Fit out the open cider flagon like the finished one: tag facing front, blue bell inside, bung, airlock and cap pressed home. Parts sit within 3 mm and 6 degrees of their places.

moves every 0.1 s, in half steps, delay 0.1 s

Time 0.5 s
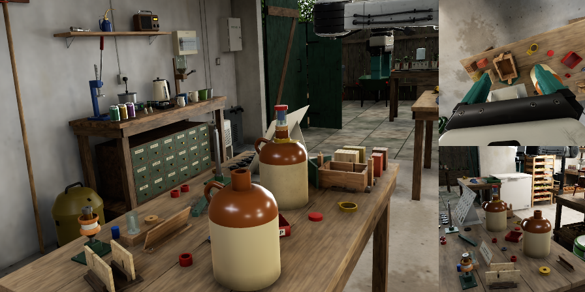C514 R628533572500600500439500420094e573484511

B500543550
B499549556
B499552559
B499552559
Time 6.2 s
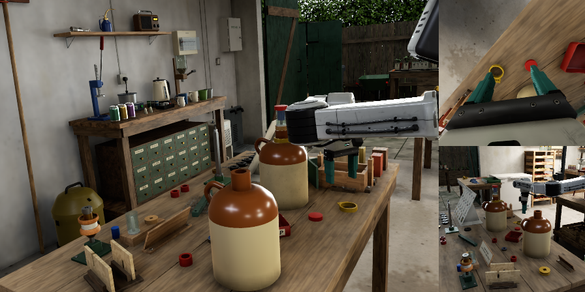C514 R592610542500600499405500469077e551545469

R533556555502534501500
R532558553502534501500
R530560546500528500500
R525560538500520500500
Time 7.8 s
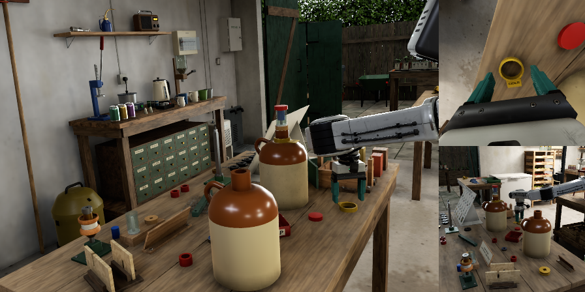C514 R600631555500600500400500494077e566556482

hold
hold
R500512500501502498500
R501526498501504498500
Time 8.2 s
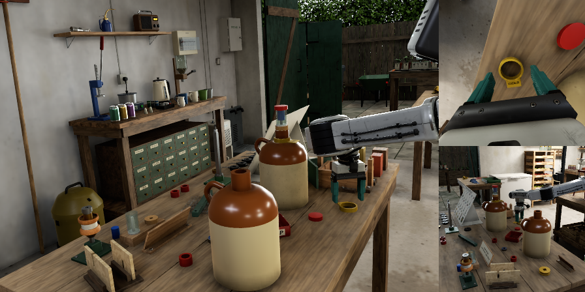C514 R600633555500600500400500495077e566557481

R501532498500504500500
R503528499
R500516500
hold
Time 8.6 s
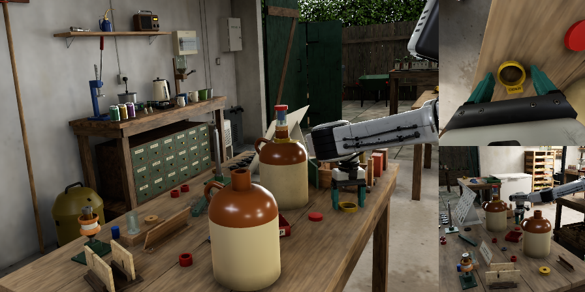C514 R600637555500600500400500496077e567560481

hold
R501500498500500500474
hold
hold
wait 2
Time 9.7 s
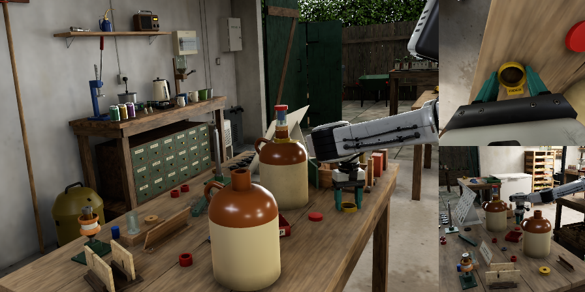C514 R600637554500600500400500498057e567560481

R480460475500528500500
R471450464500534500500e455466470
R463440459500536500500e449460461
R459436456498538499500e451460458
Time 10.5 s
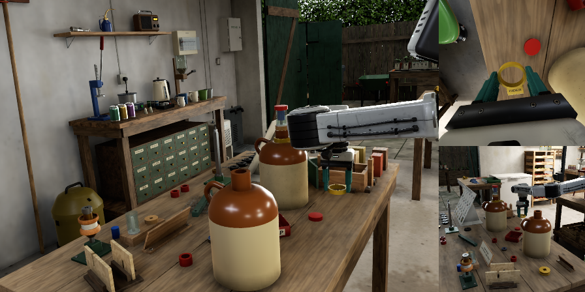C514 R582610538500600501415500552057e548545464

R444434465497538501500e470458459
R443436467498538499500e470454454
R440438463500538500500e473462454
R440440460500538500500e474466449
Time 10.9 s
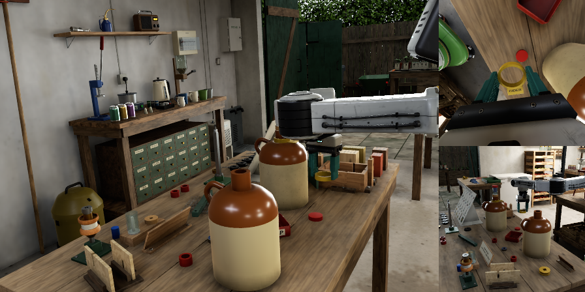C514 R571597531500600500431500572057e541536454

R439444458500538500500
R439448455500538500500
R438450452500538500500
R436452451499538502500
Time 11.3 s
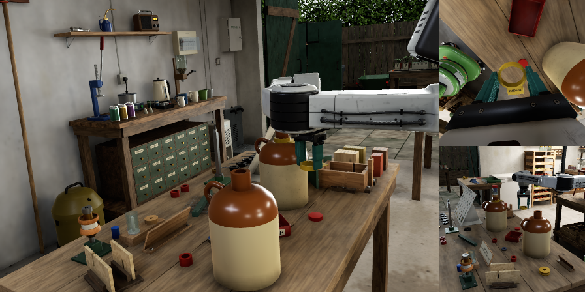C514 R556585520500600500457500590057e536530442

R436456448499538502500
R438458445500540500500e487474436
R438462442500540500500
R439464440500538500500
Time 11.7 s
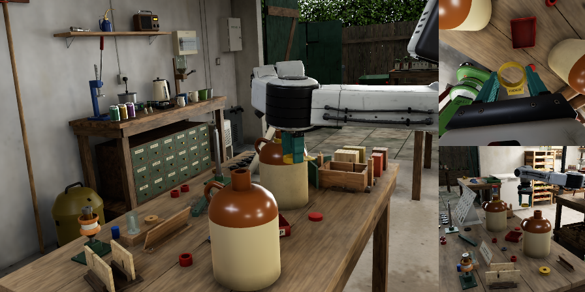C514 R544577510500600500482500598057e533526428

R440466439500538500500
R440466439500538500500
R439468436499538502500e499480440
R440472434499538502500
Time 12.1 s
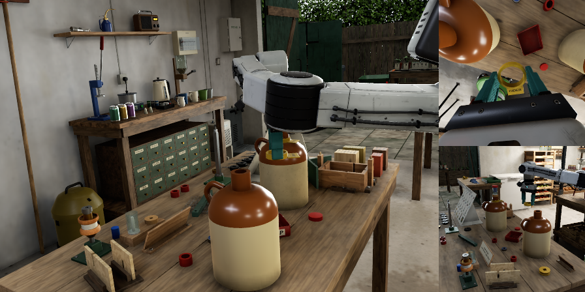C514 R531570497500600500510500600057e532523415

R440474434500538500500
R440476434498538499500
R442476431500538500500e506488447
R444480432500538500500
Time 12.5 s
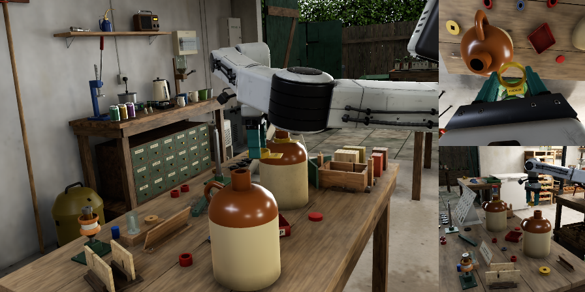C514 R518564482500600500538500593057e533521402

R447488434500532500500
R455498441499522502500
R471514464499512502500
R489526488
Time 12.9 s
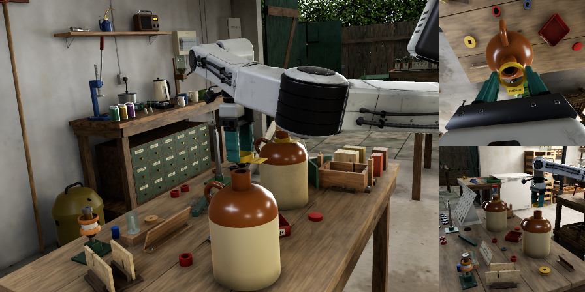C514 R508564470500600500553500585057e534522394

R500524500
R502514501
hold
hold
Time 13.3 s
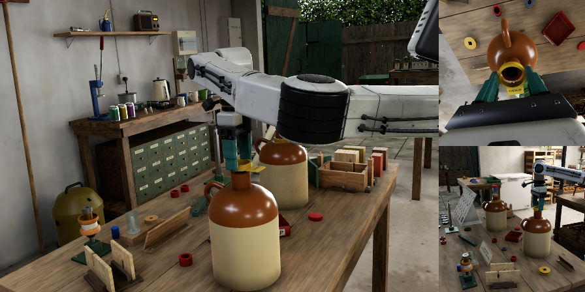C514 R508568470500600500554500584057e534525394

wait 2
R501506498e502498494
R501512498500498500500e502498494
R501514498e501506496
R500514500
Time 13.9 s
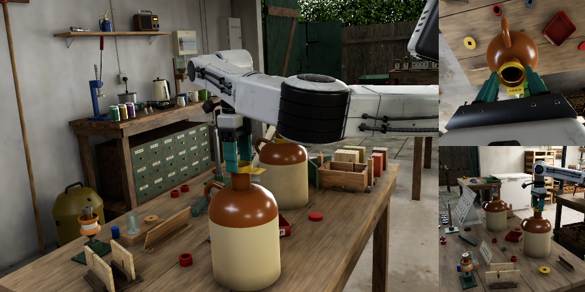C514 R508570470500600500553500585057e534525393

hold
hold
hold
hold
R500514500
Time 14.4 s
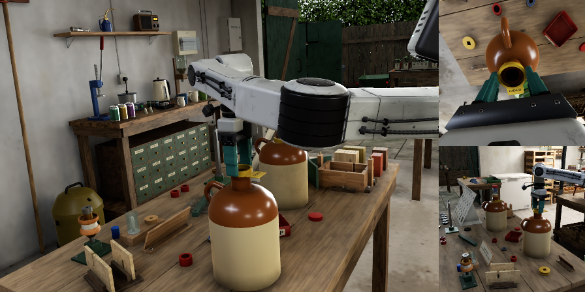C514 R508571470500600500553500585057e534526393

R500528500
R500536500
R501534498
R501526498
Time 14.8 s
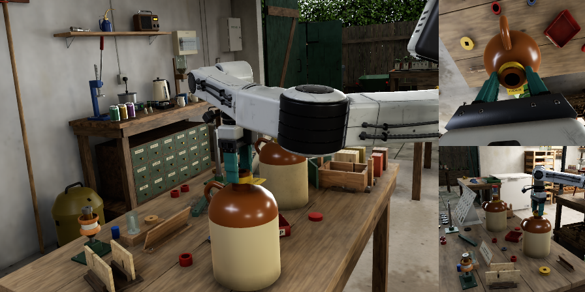C514 R508577470500600500553500585057e534530392

R502516501
hold
R500502500
hold
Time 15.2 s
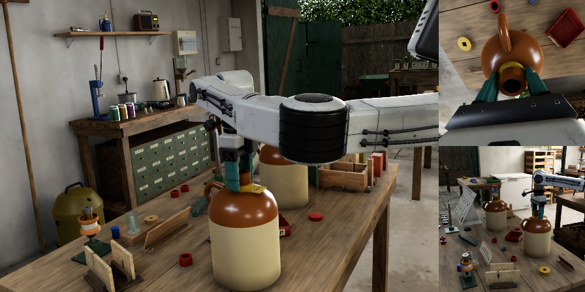C514 R508580470500600500553500585057e534531392

hold
R500498500500500500512
hold
hold
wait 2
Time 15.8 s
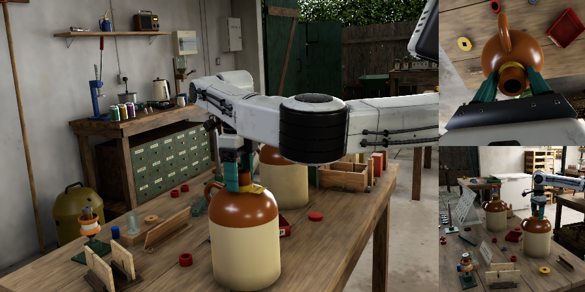C514 R508580470500600500553500585069e534531392

hold
R500498500
R500484500
R501468503e501474503
R504446512
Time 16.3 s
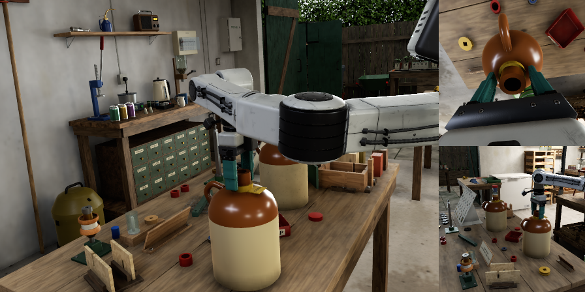C514 R508576470500600500553500585069e534529393

R507434529
R512444558
R518464586
R521482600e493482594
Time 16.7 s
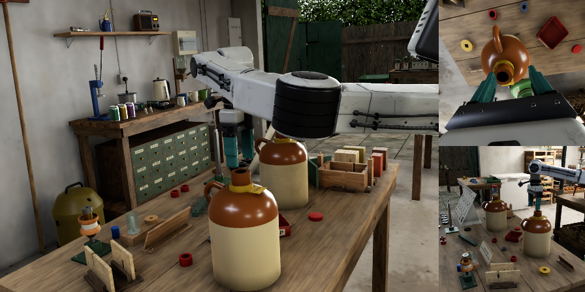C514 R511566482500600500553500585069e533523404

R521492600e498486594
R521498600e502494595
R521500600e508496594
R519500594e513496590
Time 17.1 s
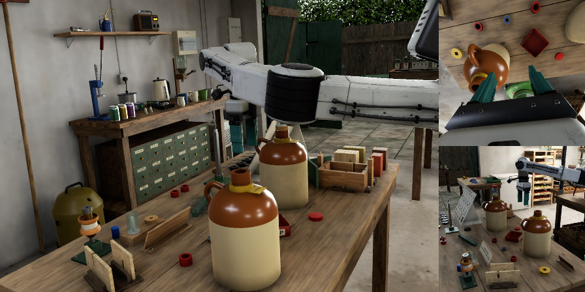C514 R515565506500600500553500585069e533521425

R518498586e517496580
R514500566
R509500544
R504500519
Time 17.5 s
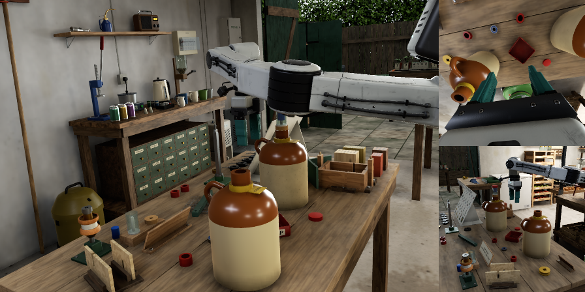C514 R518565518500600500553500585069e536520439

R501498506
hold
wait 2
B502501501
B505501501
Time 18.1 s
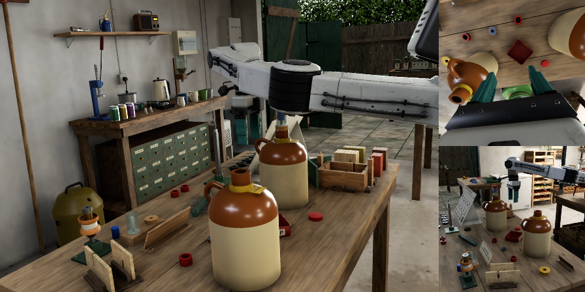C514 R518565519500600500553500585069e536520440

B508501501
B510502501
B513503502
B517503502
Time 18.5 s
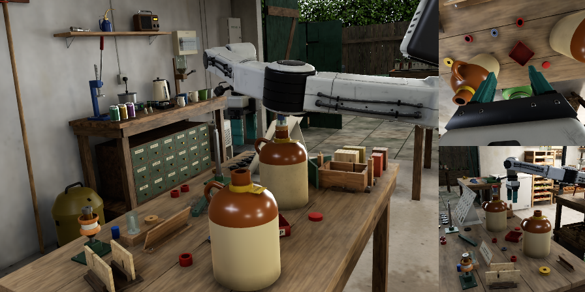C514 R513565519500600500552500585069e531520440

B520503502
B523504502
B525504503
B527505503
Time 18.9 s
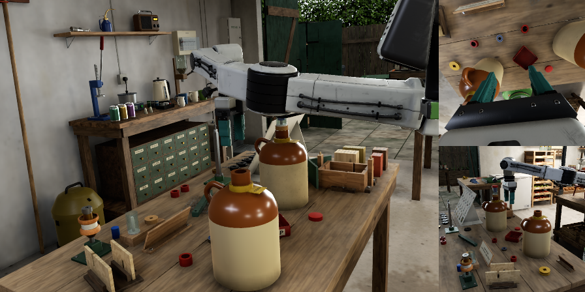C514 R501565519500600500552500586069e521520440

B529505503
B531506504
B533506504
B535506504
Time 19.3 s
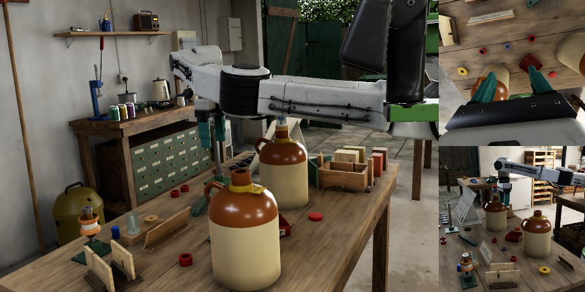C514 R488565518500600500551500586069e507520440

B536506504
B537506504
B537507504
B538507504
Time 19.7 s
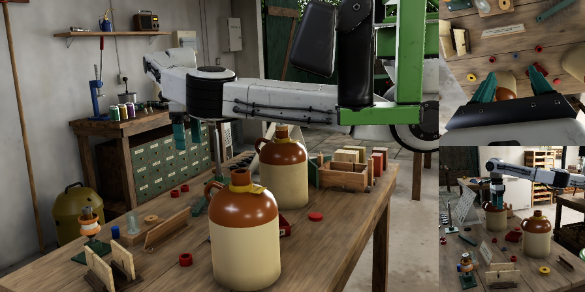C514 R470565518500600500550500587069e489520439

B538507504
B538507504
B538507505
B537506505
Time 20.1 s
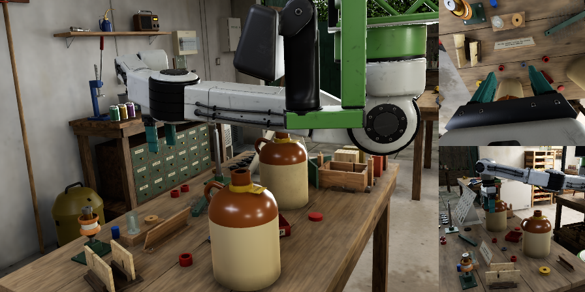C514 R449565517500600500548500587069e471520439

B536506504
B535506503
B534506504
B532506504
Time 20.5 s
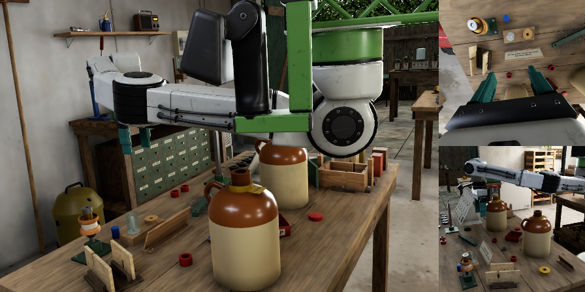C514 R434565516500600500548500588069e455520438

B530506503
B528505503
B526504503
B523504503
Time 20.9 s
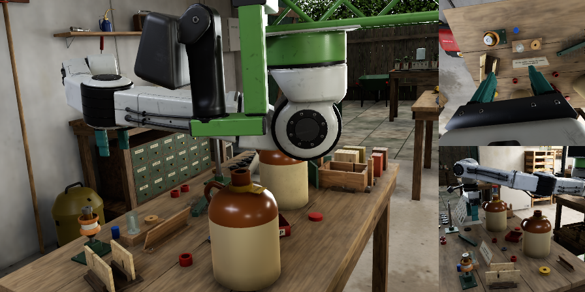C514 R417565515500600500546500589069e442520437

B521504502
B518503502
B515502502
B512502501
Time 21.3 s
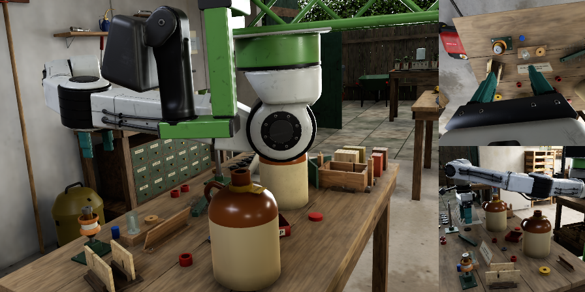C514 R408565514500600500546500589069e433520437

B509502501
B505501501
hold
hold
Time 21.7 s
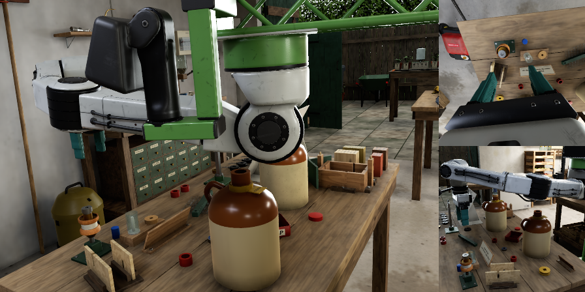C514 R405565514500600500546500589069e430520437

hold
R498512503500492500475
R496524509500484500500
R495538518500474500500
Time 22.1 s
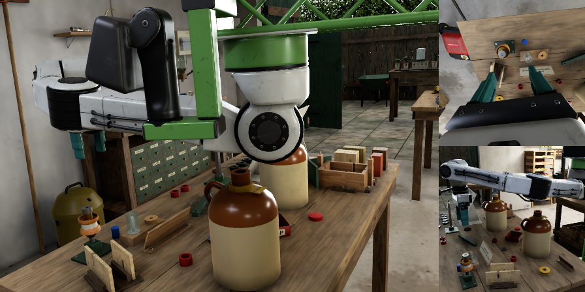C514 R405567514500600500542500591069e430522437

R498548525500466500500
R500554533500464500500
R501558542500464500500
R500562548500464500500
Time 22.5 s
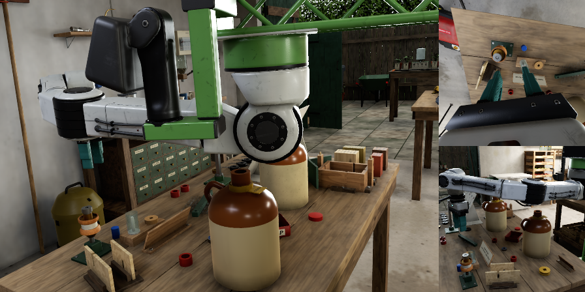C514 R405577521500600500519500598044e432528445

R497566548500464500500
R496568543501464503500e517530547
R496572536501464503500e517532540
R500576526502464501500e513538530
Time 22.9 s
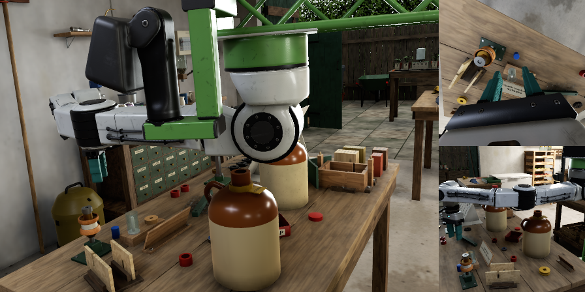C514 R404592530500600499492501600044e436536455

R504580519500464500500e513538523
R508576510500464500500
R513576502500464500500
R515572495502470501500
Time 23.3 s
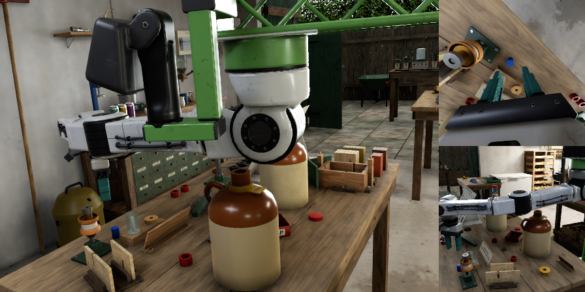C514 R405609534500600499465501594044e438544458

R516570494502480501500
R511556495500490500500
R504542498
R503526499
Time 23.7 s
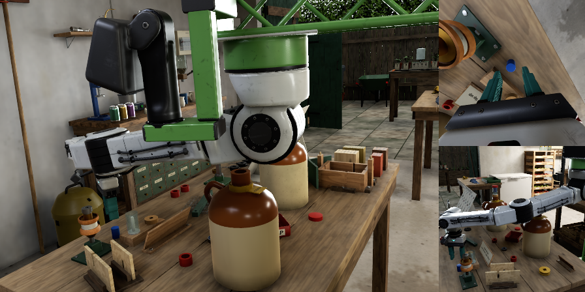C514 R408623533500600500453500588044e439552458

R501512498
R500504500
R500500500
hold
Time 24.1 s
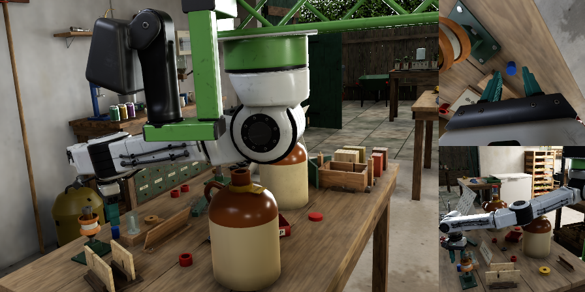C514 R408626533500600500453500588044e439553458

hold
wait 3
R502500501
hold
hold
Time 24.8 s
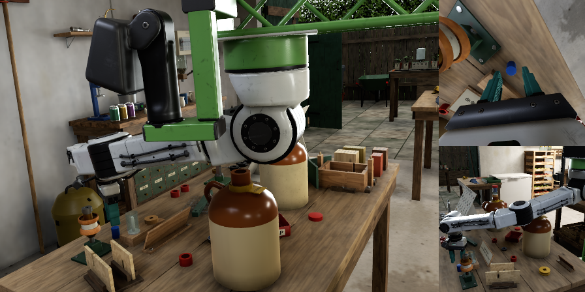C514 R408626533500600500453500588044e439553458

hold
R501510498
R501522498
R501526498
R503524499
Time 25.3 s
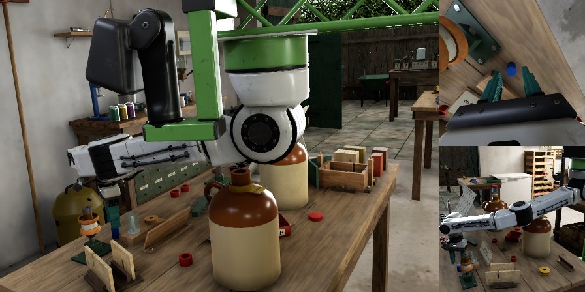C514 R408629533500600500453500588044e440555458

R503514499
R500504500
hold
R500500500500500500476
